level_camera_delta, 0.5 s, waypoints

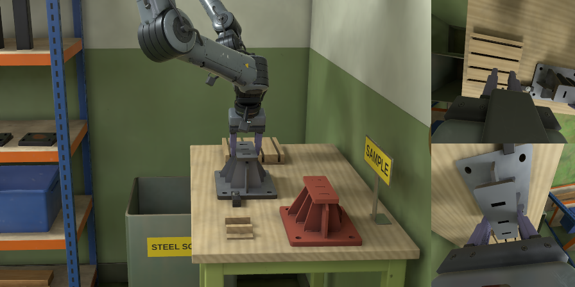R 82 485 1539, -2 95 31, -100 0 -5, 56. L 107 435 1790, 33 94 1, 4 0 -100, 25. Base. Camera 594, 0 29 96, 100 0 0

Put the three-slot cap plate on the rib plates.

R500506501500500500490 L500500500 B500500500
